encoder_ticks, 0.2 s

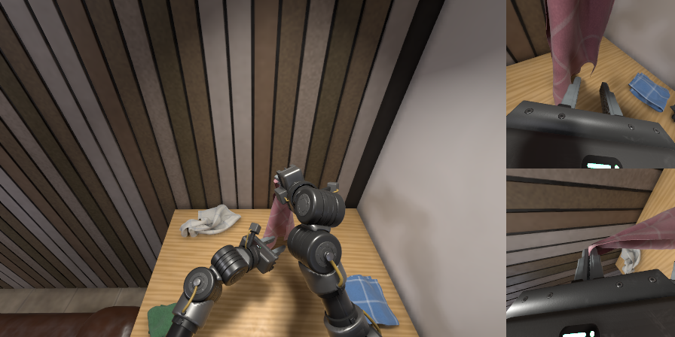R joints 24 -6 -28 120 33 -76 55, 618 -77 1194, 88 26 -40, -31 -33 -89, 2. L joints 11 -7 -21 92 -30 -42 6, 552 -76 973, 59 -65 -47, -74 -67 0, 36. Torso joints 901. Base. Head 0 38. Camera 137 0 1610, 79 0 -62, 0 -100 0
2320,1985,1732,3409,2420,1182,2674,2,2168,1973,1806,3100,1712,1568,2116,36,901,0,0,2048,2048,2481

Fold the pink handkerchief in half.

2320,1984,1734,3409,2420,1182,2674,0,2167,1972,1805,3102,1712,1566,2115,36,901,0,0,2048,2047,2481
